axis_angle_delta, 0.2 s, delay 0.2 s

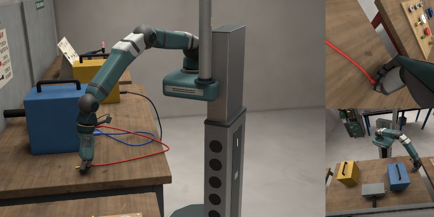R 233 631 869, 47 -22 -85, -53 70 -47, 11, tips 14 33 125, 21 57 125, 4 60 126. Base. Camera -631 1585 1507, 46 -83 -32, -88 -47 -3

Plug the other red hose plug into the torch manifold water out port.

position: 1.7 -2.9 -0.2; rotation: 0.40 0.18 -0.90 27.3; gripper: 1.0; thumb: 0.2 0.3 0.0; index: 0.0 0.6 0.1
base: 0.0 0.0 0.0
